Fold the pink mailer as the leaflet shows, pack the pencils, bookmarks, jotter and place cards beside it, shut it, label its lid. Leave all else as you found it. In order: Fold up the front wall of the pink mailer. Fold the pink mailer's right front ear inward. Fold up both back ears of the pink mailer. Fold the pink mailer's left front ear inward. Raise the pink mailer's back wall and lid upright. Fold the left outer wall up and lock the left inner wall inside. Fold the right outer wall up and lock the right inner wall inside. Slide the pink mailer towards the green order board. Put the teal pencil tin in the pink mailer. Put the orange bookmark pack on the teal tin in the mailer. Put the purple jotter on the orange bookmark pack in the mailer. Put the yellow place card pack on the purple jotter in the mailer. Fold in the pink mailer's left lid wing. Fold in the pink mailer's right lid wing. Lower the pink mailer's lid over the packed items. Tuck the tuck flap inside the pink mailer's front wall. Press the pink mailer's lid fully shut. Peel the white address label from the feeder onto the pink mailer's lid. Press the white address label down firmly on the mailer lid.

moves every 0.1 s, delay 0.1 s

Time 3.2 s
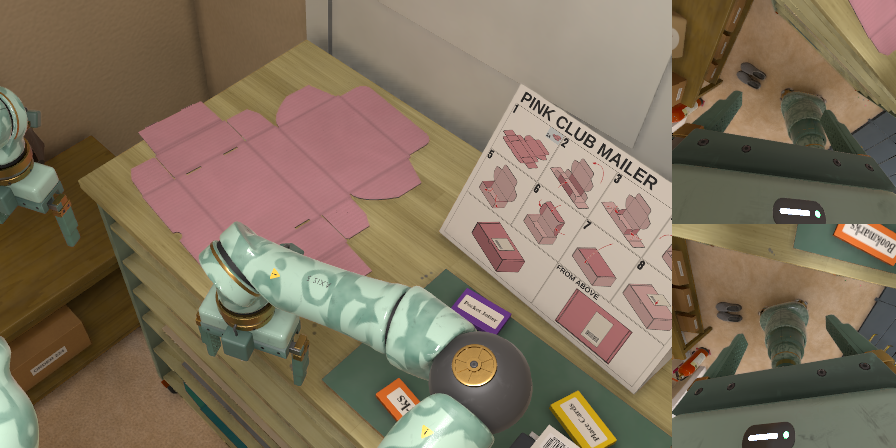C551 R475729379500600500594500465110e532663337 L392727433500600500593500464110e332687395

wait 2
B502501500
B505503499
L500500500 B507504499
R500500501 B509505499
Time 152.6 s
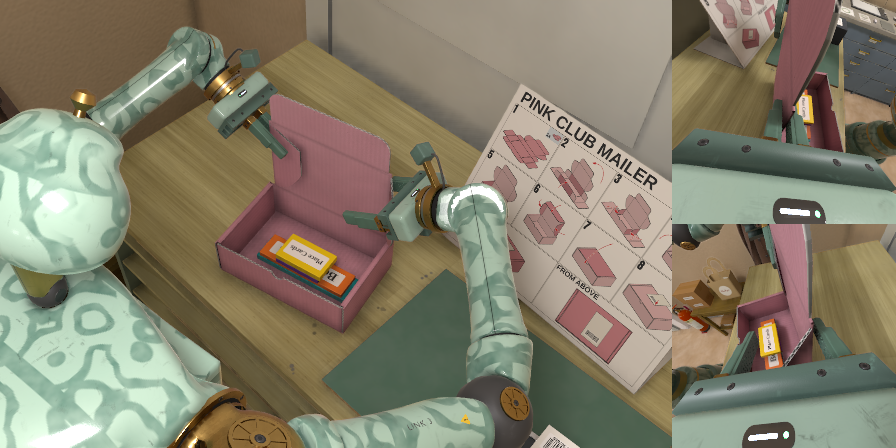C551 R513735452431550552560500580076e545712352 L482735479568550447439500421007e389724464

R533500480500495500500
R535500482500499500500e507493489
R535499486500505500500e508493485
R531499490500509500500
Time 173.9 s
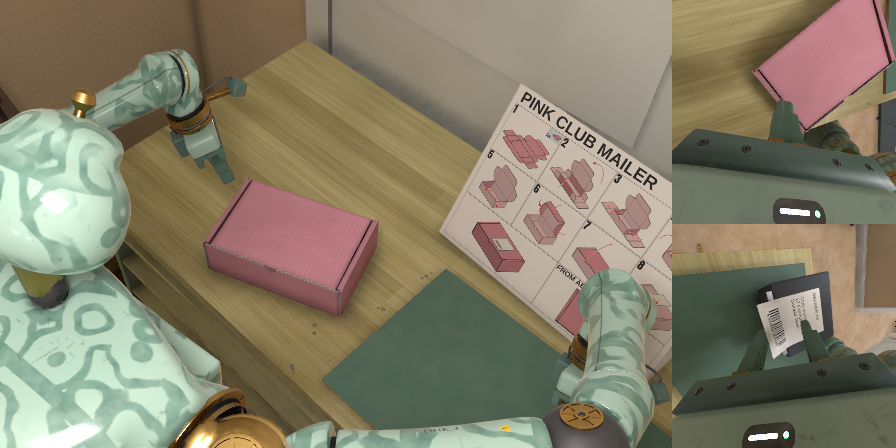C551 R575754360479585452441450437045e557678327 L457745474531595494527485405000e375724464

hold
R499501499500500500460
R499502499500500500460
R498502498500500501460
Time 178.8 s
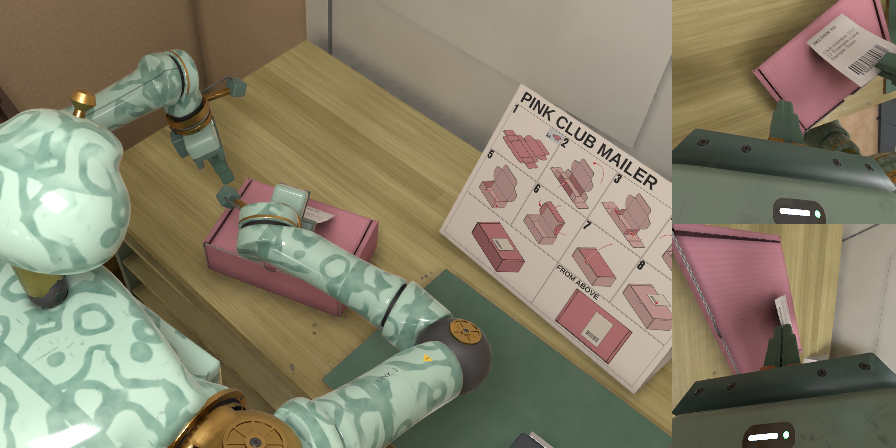C551 R485744453512570570528430565000e535710371 L456745474531595494527485405000e375724464

R501514493 L526504493503515505500
R500518492 L538505490505521507500e549497501
R499519493 L544506489506525508500e558496497
R497519494 L546506488507527509500e561493492
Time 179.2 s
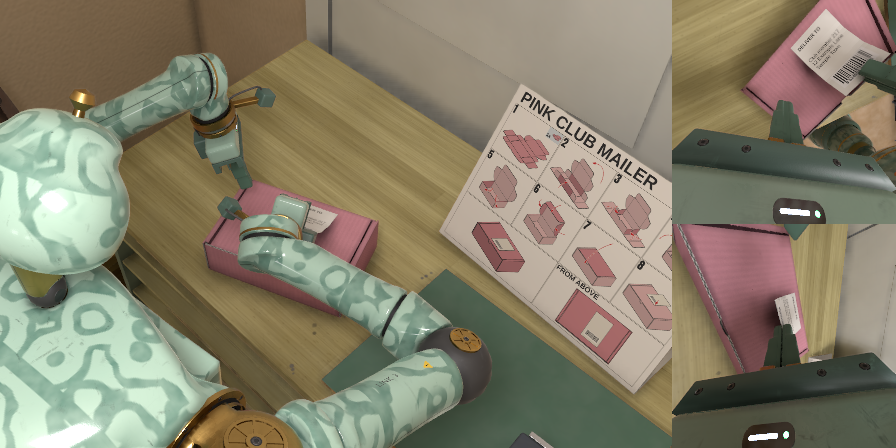C551 R485750450512570570528430565000e535714368 L469747471522597492503492400000e394723464

R497517495 L546507489507527508500e560492487
R498510497 L541509491507524507500e553494483
L534512492506519506500e543497481
R500500499 L520517495503512503500e525504484
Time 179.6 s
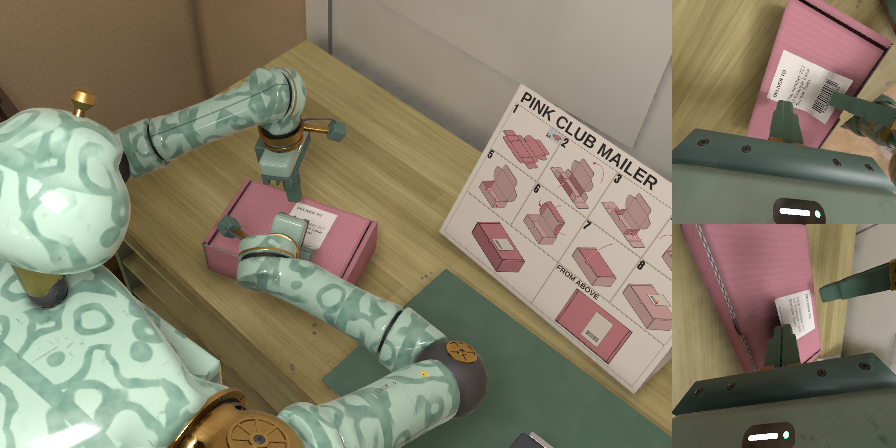C551 R484756449513570570529430565000e534717367 L488751467507600496466499406000e418720457

L507521499e508511488
L501520501
L499515501501500500500
L500509500
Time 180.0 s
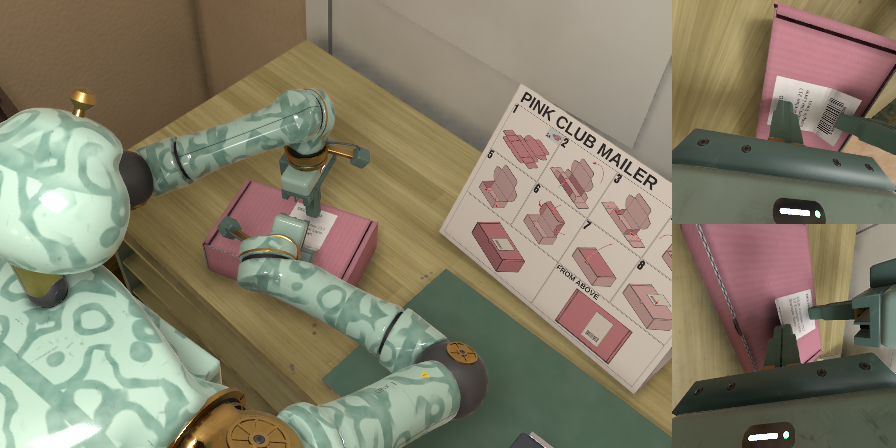C551 R484756449513570570529430565000e534717367 L492760466505600497459500409000e420723453

hold
hold
R499499500500500500515 L500506500
R499498499 L500507500
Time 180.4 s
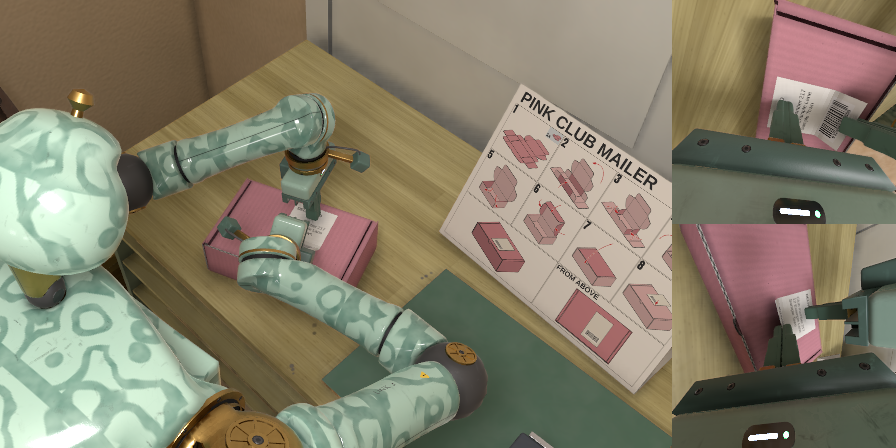C551 R484756449513570570528429565000e534717367 L492760466505600498459500409000e420723453

R496491493
R495483486 L499507500
R505480483497500502500
R519482485493500503500 L498506500
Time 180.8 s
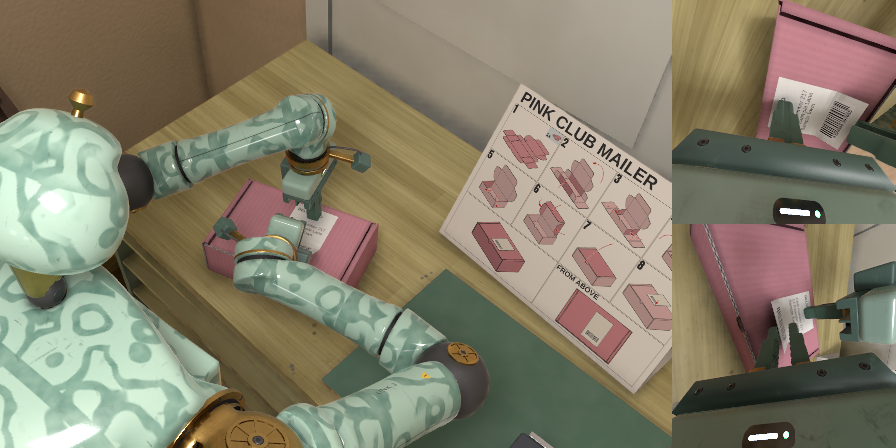C551 R483752445512570570529430565015e537715365 L492760466505600499459501409000e420723453

R535482487489500504500 L498499500
R547481488487500506500 L497491497
R553482489486501507500 L494487486
R554484490486501506500 L490489476
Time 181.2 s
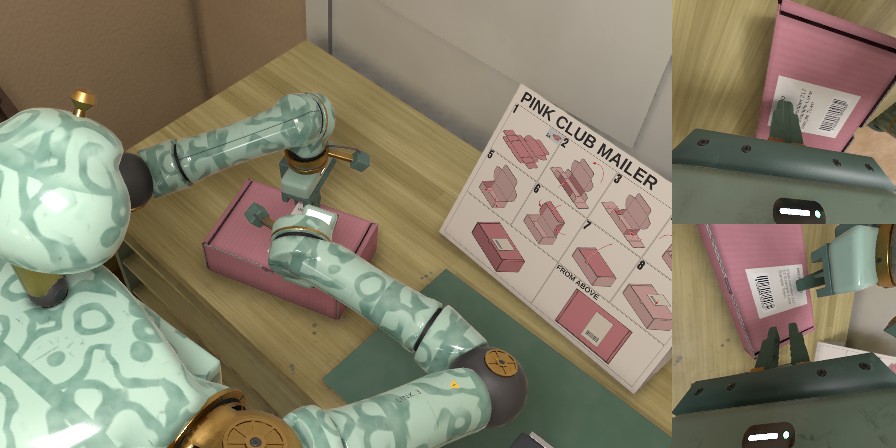C551 R499744439507582558534444576015e547703355 L491758465505600498459500409000e419723454

R546487492488500505500 L491500479
R533490495491500504500 L494509488
R518495498 L497514495
L499513499
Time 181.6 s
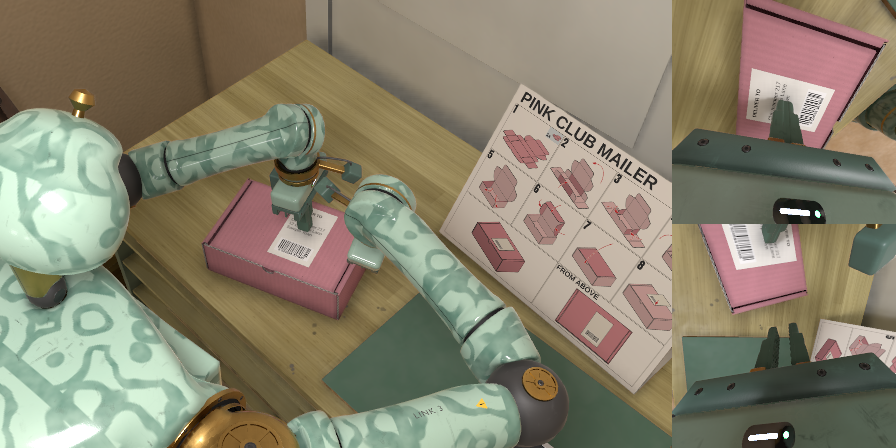C551 R517739436500590544537459583015e551696349 L488759458505600498459501409000e415726454

R500499499500500500500 L499507499
L499505499
L499498499
L498490497e500497503
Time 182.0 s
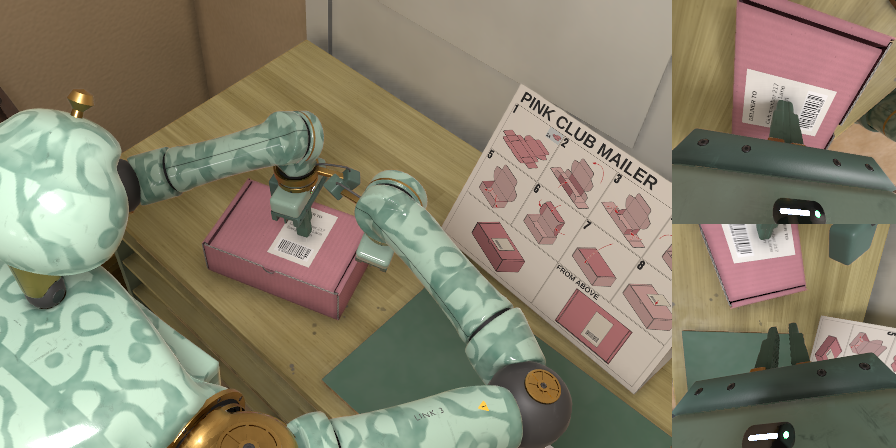C551 R518739436500590544537459583015e551696349 L488760457505600498459501409000e415726454

L494484486
L490486476e491491511
L491499480e490494509
R500500500 L495511489
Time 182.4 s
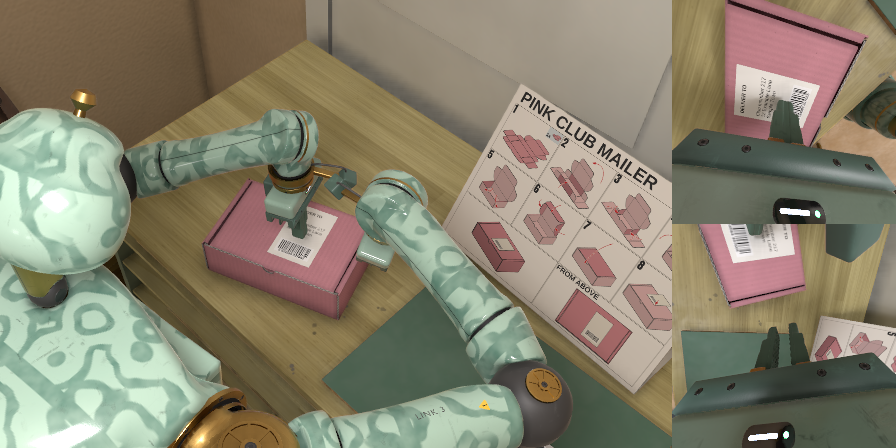C551 R518739436500590544537459583015e551696349 L485755451505600499459501409000e413723457

L498516496
L499515498
L499508499
L499503499
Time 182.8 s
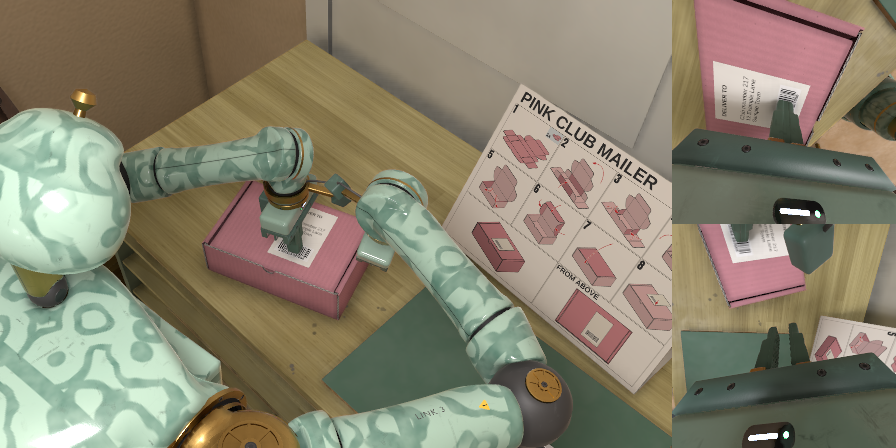C551 R518739436500590544537459583015e551696349 L484760449505600498459501409000e412726456

L499495499
L499486499
L500486500
hold
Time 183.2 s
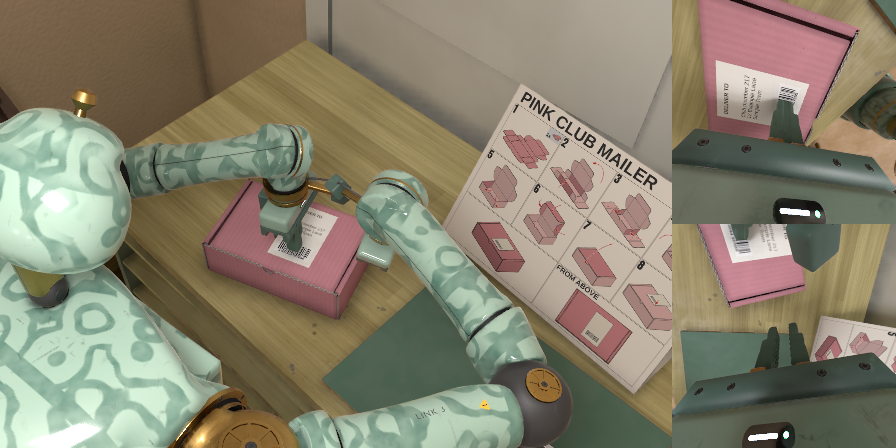C551 R518739436500590544537459583015e551696349 L484757449505600498459500409000e412723458

hold
hold
R499500500500500500540 L495489502500500500540
R499500499500500500540 L488479505500500499540
